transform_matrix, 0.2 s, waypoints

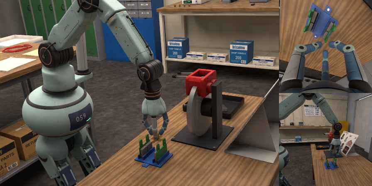R 509 -34 134, 0 0 -100, 100 0 0, 22, tips 0 -19 146, 16 9 147, -17 9 147. Base. Camera 1156 -986 749, -56 75 -36, 82 56 -10
matrix: -0.002 1.000 0.001 0.509 1.000 0.002 0.001 -0.034 0.001 0.001 -1.000 0.134; gripper: 0.022; thumb: 0.000 -0.019 0.146; index: 0.016 0.009 0.147; middle: -0.017 0.009 0.147
base: 0.000 0.000 0.000

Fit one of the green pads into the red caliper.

matrix: -0.002 1.000 0.002 0.512 1.000 0.002 0.000 -0.034 0.000 0.002 -1.000 0.124; index: 0.016 0.010 0.147
